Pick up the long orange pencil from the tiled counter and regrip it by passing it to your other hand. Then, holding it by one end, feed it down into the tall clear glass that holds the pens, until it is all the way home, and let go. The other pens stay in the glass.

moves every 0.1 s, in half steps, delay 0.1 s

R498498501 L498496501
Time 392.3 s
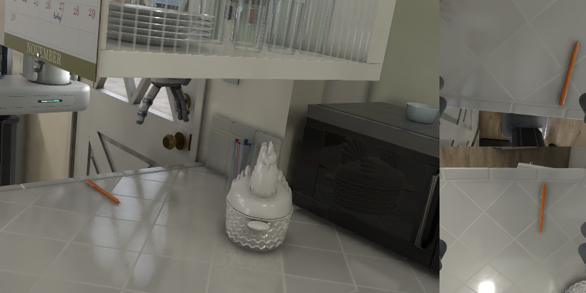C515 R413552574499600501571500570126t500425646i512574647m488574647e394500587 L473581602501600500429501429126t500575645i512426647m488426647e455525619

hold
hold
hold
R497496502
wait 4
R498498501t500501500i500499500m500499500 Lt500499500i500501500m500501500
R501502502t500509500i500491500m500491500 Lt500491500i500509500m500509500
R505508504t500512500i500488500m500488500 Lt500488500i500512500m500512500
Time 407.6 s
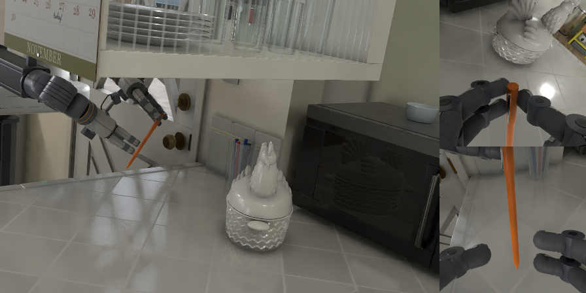C515 R452595579559554560565513425037t500472630i512526630m488526631e399561561 L471578594572552455474460412005t500511645i512490646m488489647e412548642

R482482486 L578438533516498484500
R491490494t500501499 L588434538517498483500
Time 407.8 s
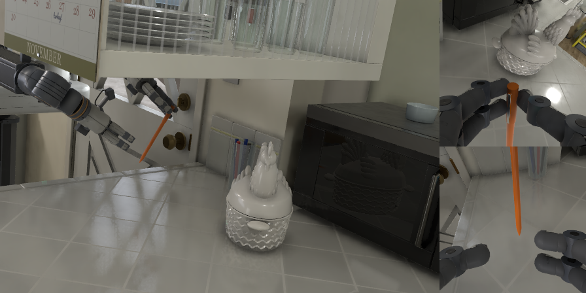C515 R450593577559554560565513425038t500471630i512526630m488527631e396558558 L478572597575551458473466410005t500511645i512490646m488489647e415545642

L590434539518498480500
L591434541518498480500
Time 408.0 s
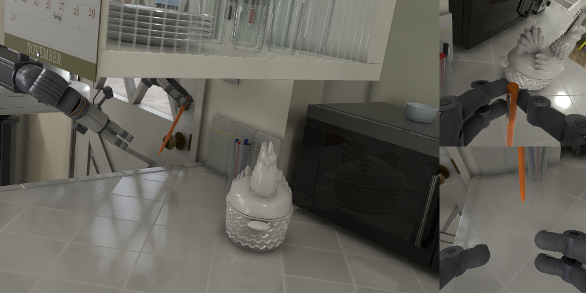C515 R449593576559554560565513425038t500472630i512527630m488527631e396558557 L488565601578549462471474408005t500511645i512490646m488489647e422540642

L590436539518496480500
L590440539518496480500
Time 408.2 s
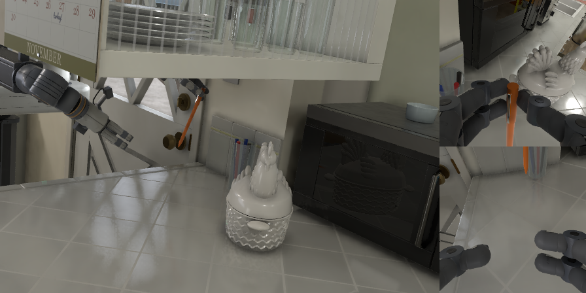C515 R449593576559554560565513425037t500472629i512527630m488527631e396558557 L498559605582546465470482406005t500511645i512490646m488489647e428536643

L590450539518498480500
L591466541518498480500
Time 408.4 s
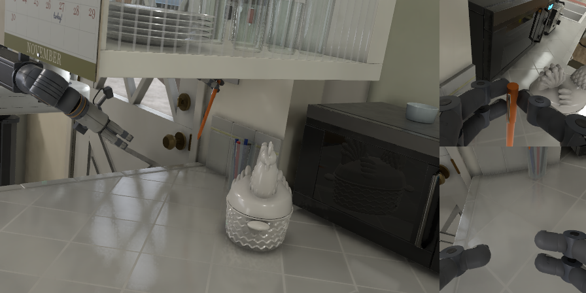C515 R449593576559554560565513425037t500472629i512527630m488527631e396558557 L507553609585542469471490405005t500511645i512490646m488489647e435533644

L587482539518498480500
R498498501 L579492534516498481500
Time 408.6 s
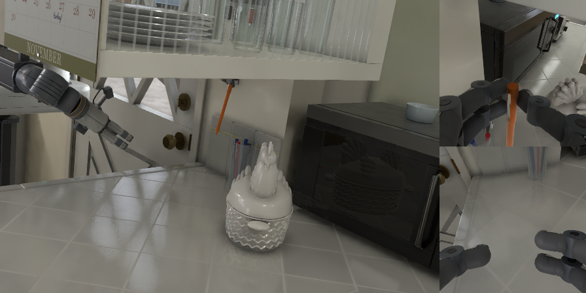C515 R449593576559554560565513425037t500472629i512527630m488527631e396558557 L517551613588538472471498404005t500511645i512490646m488489647e442531645

L565496529514498485500
L542498521509498491500
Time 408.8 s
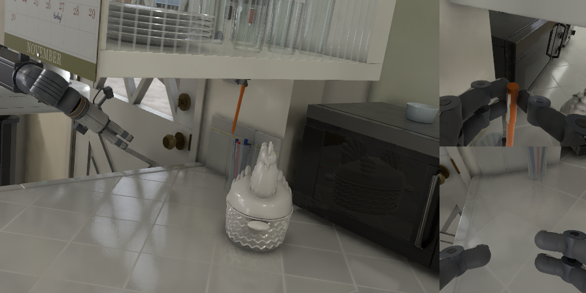C515 R449593576559554560565513425037t500472629i512527630m488527631e396558557 L525550617591534475471506404005t500511645i512490646m488489647e448533646

L521498512504498495500
hold
